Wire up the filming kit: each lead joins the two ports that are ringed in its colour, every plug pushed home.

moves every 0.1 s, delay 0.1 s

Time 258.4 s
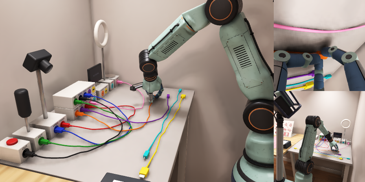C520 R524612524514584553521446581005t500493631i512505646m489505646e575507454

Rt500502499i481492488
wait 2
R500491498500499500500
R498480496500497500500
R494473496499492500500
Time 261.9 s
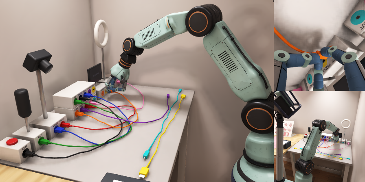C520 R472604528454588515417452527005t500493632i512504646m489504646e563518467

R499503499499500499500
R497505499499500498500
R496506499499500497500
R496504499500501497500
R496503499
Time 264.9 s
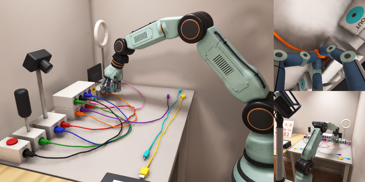C520 R465606529459590513414457528007t500489633i512501645m489500645e557524471

R501501500
R503501499
hold
R502500499
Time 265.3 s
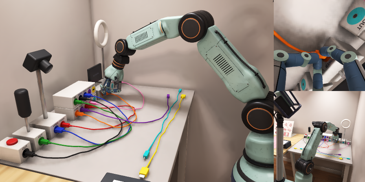C520 R466606529458590514414456528006t500491632i512503646m489502646e558523470

hold
hold
Rt500499500i500501498m500501498
Rt500499500i510506499m490506499
Rt500499500
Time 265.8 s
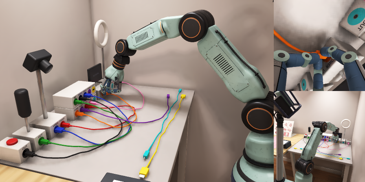C520 R466607529458590514415456528006t500492632i513504646m488503646e558523470

Rt500500501i511506499m489506499
Rt500501500i501502501m499502501
Ri495500502m504500502
Rm506499502
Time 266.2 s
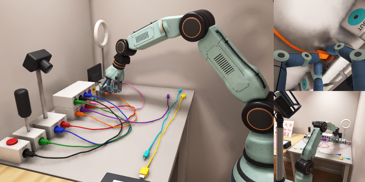C520 R466606528458590514415456528022t500492633i523510644m478509645e558522470

Ri495499501m505499501
Ri497499500m503500500
hold
hold
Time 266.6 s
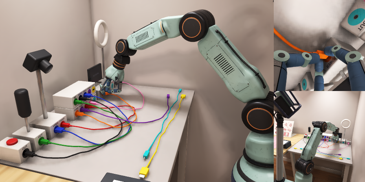C520 R466606528458590514415456528013t500492632i516509646m485508647e558522470

R505493499
R510487497
R512483496
R511485496
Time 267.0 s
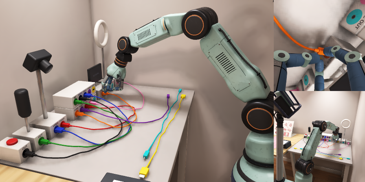C520 R469603528458590514415456528013t500492632i515508646m485509647e560520469

R507491498
hold
hold
hold
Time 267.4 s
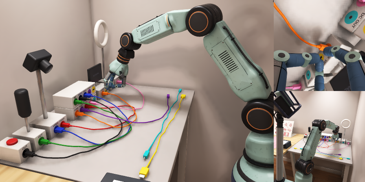C520 R471599527458590514415456528013t500492632i515508646m485509647e563518467

R506497501500503500500t500488504i489494488m511494488
R513493503500507500500t500473504i488494486m512493486
R521487505500512501500
R526485506501515501500
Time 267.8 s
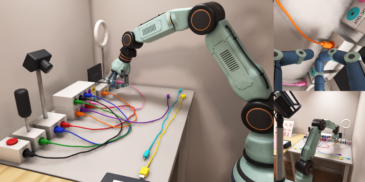C520 R475597528459590517417456534011t500474636i506503636m494503636e565516465

R529484507501516501500
R529485507501516501500t500500497
R529489507501516501500t500504496
R529494507500516500500t500505497
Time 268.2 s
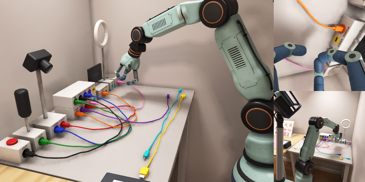C520 R488591531462588527428453552015t500466635i506503634m494502634e573510460

R529501507500516500500
R531507508501516500500t500502499
R531509507501516501500t500501500
R531510507501517501500t500501500
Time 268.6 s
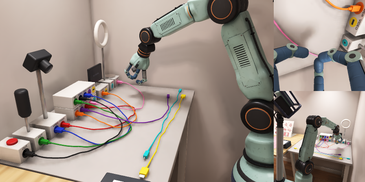C520 R501592535469588536443452567013t500471632i506503634m494502634e578506456

R531510508501516500500t500498501i498500498
R531509508501516500500t500502500i491496493m510495492
R531507508501516500500t500501500i498500499m502500498
R531505508502516500500
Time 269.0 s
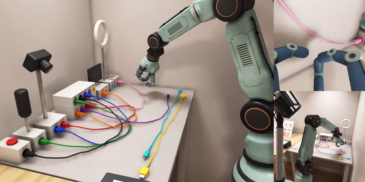C520 R515596538478587544461451578011t500471633i506501633m495501633e582505453

R531503508502516500500i499501500
R532502508501516500500
R533502509501517499500m502500499
R532501508501516499500
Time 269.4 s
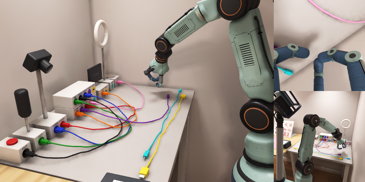C520 R529597542489586549481449584012t500472633i506502633m493502634e585503451

R531502508501516500500t500499500i495498495m506498495
R531502508502516500500t500509496i484492485m516492484
R532504509502516499500t500517490i476487473m524487472
R532505508501516499500t500519488i475488470m525488469
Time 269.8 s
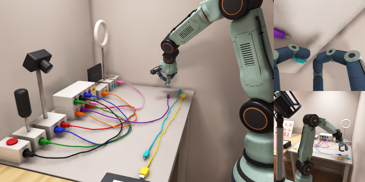C520 R543598546501585552502448585007t500476631i505498630m495498630e586503450

R531506509501517500500t500499504i501506503m500507503
R530506508501516500500t500502505m499508504
R524505506501512499500t500503505i502507504
R515503504501508499500t500506502
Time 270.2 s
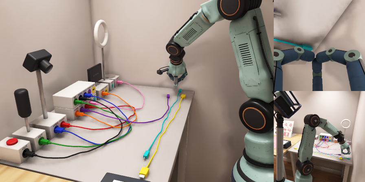C520 R557601550513585552521447582005t500483632i507500632m493500632e586503452

R507502502t500506500i500501500
Rt500506500i499501500
R500500500t500505500
Rt500505500m501500500
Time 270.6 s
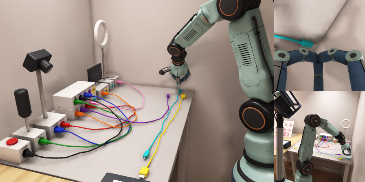C520 R560601550516584552525446580001t500490633i507502633m493502633e585503453

Rt500505500i496498503m504499503
Rt500504499i502502505m498502505
Ri503502506m497502506
Ri505503506m495503506
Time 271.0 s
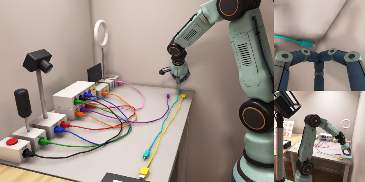C520 R560601550516584552525446580001t500492634i508504637m492504638e585503453

Ri505503506m495503506
Ri505503506m495503506
Ri504502504
hold
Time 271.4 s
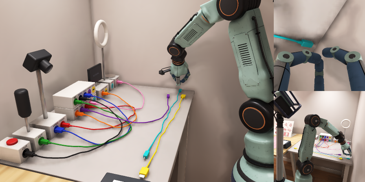C520 R560601550516584552525446580009t500495632i514508645m486508645e585503453

Ri500501501
hold
hold
hold
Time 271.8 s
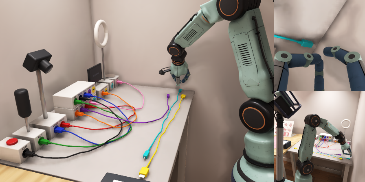C520 R560601550516584552525446580010t500495632i515509647m485508646e585503453

R500504497500501500500
R499509493
R499513489500502500500
R499515487
R499517491
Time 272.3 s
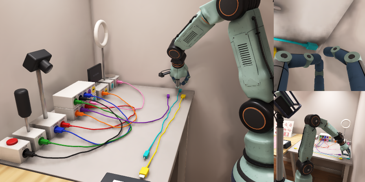C520 R559605548517584551526446580010t500495632i515509647m485508646e585503453

R500519497500501500500
R501514501
R501507502
hold
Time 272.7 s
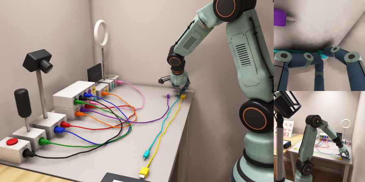C520 R559612546518584551527446579010t500495632i515509647m485508646e583505455

R500501501
hold
hold
Ri492495500m510495499
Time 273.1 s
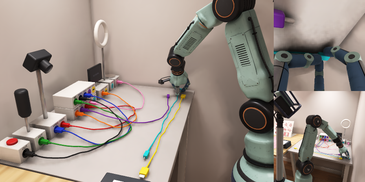C520 R559612546518584551527446579010t500496631i515509647m485508646e583505456

Ri483490492m517491492
Ri481488489m519489489
Ri481489487m518491488
hold
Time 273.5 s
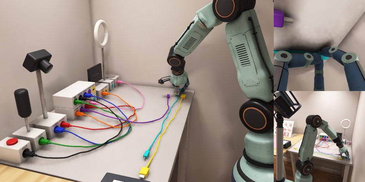C520 R559612546518584551527446579005t500495632i512506647m488505646e583505456

Rm517493489
Ri482491489m517494490
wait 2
R500491497500499500500
R497480495500497500500
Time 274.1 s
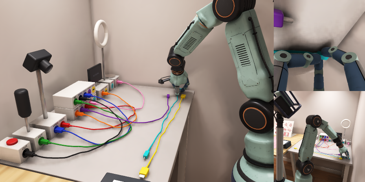C520 R559612546518584551527446579005t500494632i512505647m489505646e583505456

R489476497499491500500
R480479500499485500500
R474485504499482500500
R472491505499482500500
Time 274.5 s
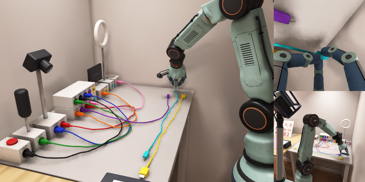C520 R553602545510584553514446583005t500494633i512505646m489505646e586503450

R472493506499481501500
R472493505499481501500
R472494505499481500500
R471495506499480500500
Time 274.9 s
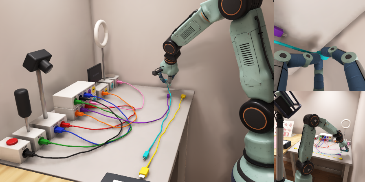C520 R540599547495585552491448585005t500494633i512505646m489505646e586503451

R471496506499480500500
R471498506499481500500
R471500506499480500500
R471501506499480500500
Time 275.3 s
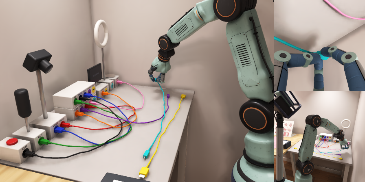C520 R527598550481586547467449579005t500494633i512505646m489505646e583504455

R471500506500481500500
R470500506500481500500
R471500506499480500500
R471501506499480500500
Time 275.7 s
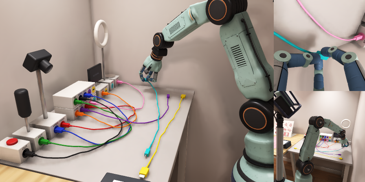C520 R514598552469587539445450567005t500494633i512505646m489504646e579507461

R471502507499480500500
R470503507500480500500
R471504506500481500500
R470504506499481500500
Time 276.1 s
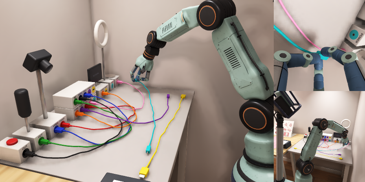C520 R501599555459587528428451549005t500494633i512505646m489504646e574513469

R465506506499482499500
R461509506500484500500
R467509503500489500500
R477506502500494500500
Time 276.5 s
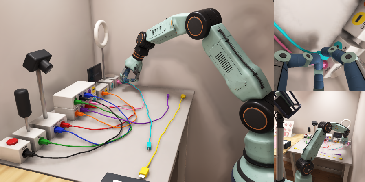C520 R486602557455588516417452530005t500494633i512505646m489504646e566522479

R488503500
R496501500
hold
hold
R499503500499500498500
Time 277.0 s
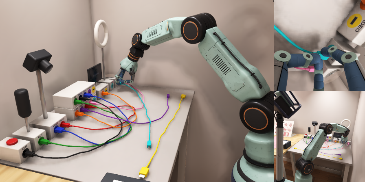C520 R481603557454588514416452527005t500494633i512505646m489504646e563526482

R497506499498500495500
R495508498498501493500
R495507498498501493500
R495505499499501495500
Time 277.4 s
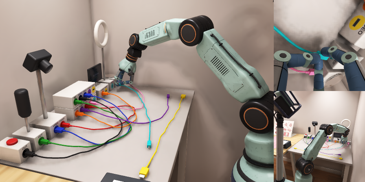C520 R480605556460591513414458528005t500494633i512505646m489504646e560529483

R496503501
R495501501500500499500
R495500501
R494500501
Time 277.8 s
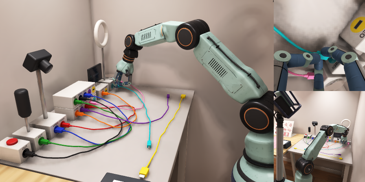C520 R478607556465593512412463530005t500494633i512505646m489504646e558532485

R495500501
R495499502
R494499502
hold
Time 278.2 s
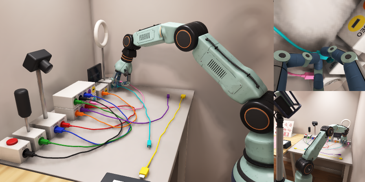C520 R477607556465593512412463530006t500492633i512504646m489503646e557534486

hold
Ri482494490
hold
Rt500504499
R495499502
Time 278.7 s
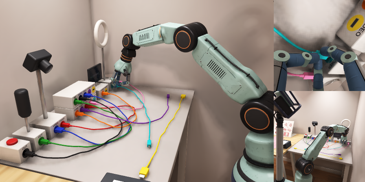C520 R476607557465593512412463529006t500492633i512503646m489503646e556535486

R493499503
R492499503
R492500503
R492501503
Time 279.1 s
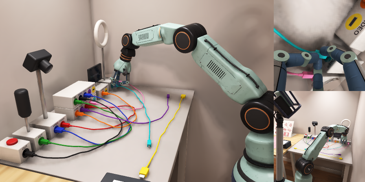C520 R476606557466593512412464530006t500491633i513502646m489502645e556536487

hold
hold
hold
R494499502
R493498503
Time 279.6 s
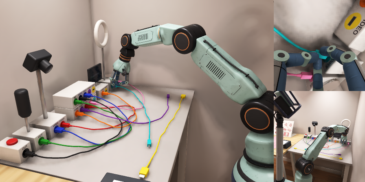C520 R475606557465593512412464530006t500490634i512502646m489502645e555537487

hold
hold
R496500502
R499501501
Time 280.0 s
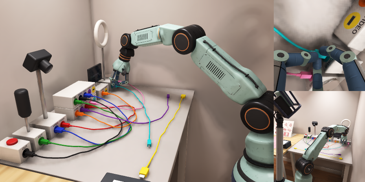C520 R474606557466593511412464530007t500489635i512501646m489501645e555537487

R502501500
R503501499
hold
R502500500
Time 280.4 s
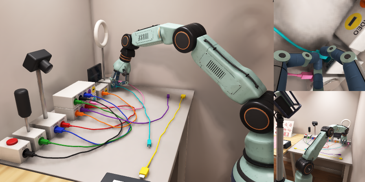C520 R475607557465593512412463529005t500492634i512503646m489503645e556535486

Ri482493490m517495490
R501500500t500502499
Rt500500499i502502500m497502499
Rt500500499i507504500m490506500
Rt500501500i509505499m490506498
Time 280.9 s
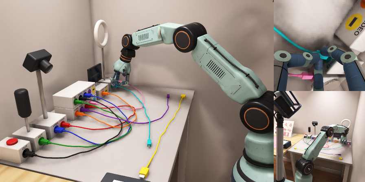C520 R475607557465593512412463529006t500493634i513504647m488504645e556535486

Rt500500501i508504499m491505500
Ri500502500m500501501
Ri496500501m504499502
Ri495500501m506499502
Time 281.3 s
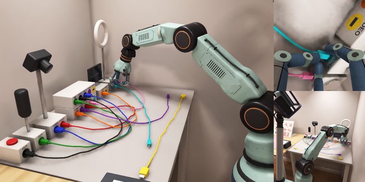C520 R476607557465593512412463529019t500493634i521509646m479510645e556535486

hold
Ri498500500
hold
hold
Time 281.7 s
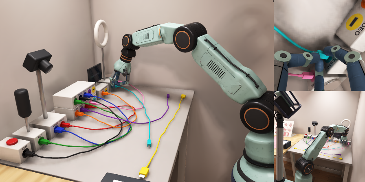C520 R476607557465593512412463529013t500493634i516509647m484509647e556535486

R505493499
R510487497
R513483496
R511485496
